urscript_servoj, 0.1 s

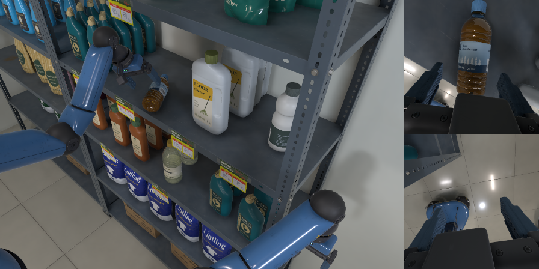R joints 20 48 64 0 -113 -20, 646 -422 1145, 0 0 -100, 0 -100 0, 94. L joints 9 56 83 9 -111 26, 739 292 1345, 49 -7 -87, 42 -85 31, 94. Torso joints 830. Camera 153 -483 1944, 57 49 -66, 66 -75 0
servoj([0.3500, 0.8409, 1.1235, -0.0003, -1.9646, -0.3504]) # right
rq_move(0) # right
servoj([0.1649, 0.9820, 1.4482, 0.1612, -1.9315, 0.4561]) # left
rq_move(0) # left
set_torso([0.830])

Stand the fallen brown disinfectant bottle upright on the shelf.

servoj([0.3495, 0.8426, 1.1194, -0.0007, -1.9626, -0.3499]) # right
servoj([0.1539, 0.9994, 1.3361, 0.1456, -1.8738, 0.4488]) # left
rq_move(16) # left
